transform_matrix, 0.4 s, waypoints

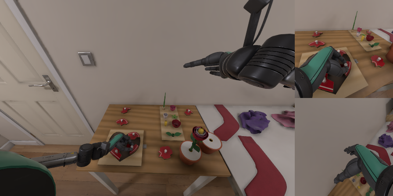R 517 -64 456, 63 67 -39, 71 -70 -6, 96, tips 15 -12 123, 21 106 124, 4 106 125, -13 107 122, -28 104 102. L 345 186 42, 14 -68 -72, -98 -18 -3, 3, tips 15 -33 124, 16 -58 126, 7 -44 66, -10 -41 59, -22 -41 54. Camera 113 23 581, 76 21 -61, 26 -97 -2
right matrix: 0.315 0.713 0.627 0.517 0.238 -0.699 0.675 -0.064 0.919 -0.064 -0.390 0.456; gripper: 0.096; thumb: 0.015 -0.012 0.123; index: 0.021 0.106 0.124; middle: 0.004 0.106 0.125; ring: -0.013 0.107 0.122; little: -0.028 0.104 0.102
left matrix: 0.108 -0.984 0.141 0.345 -0.714 -0.175 -0.678 0.186 0.692 -0.028 -0.721 0.042; gripper: 0.003; thumb: 0.015 -0.033 0.124; index: 0.016 -0.058 0.126; middle: 0.007 -0.044 0.066; ring: -0.010 -0.041 0.059; little: -0.022 -0.041 0.054

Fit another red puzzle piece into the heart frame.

right matrix: 0.314 0.713 0.627 0.516 0.237 -0.699 0.675 -0.064 0.919 -0.063 -0.389 0.457
left matrix: 0.107 -0.984 0.141 0.344 -0.714 -0.175 -0.678 0.185 0.692 -0.028 -0.722 0.034; gripper: 0.000; thumb: 0.015 -0.038 0.122; index: 0.017 -0.052 0.124; ring: -0.010 -0.041 0.060; little: -0.021 -0.040 0.054
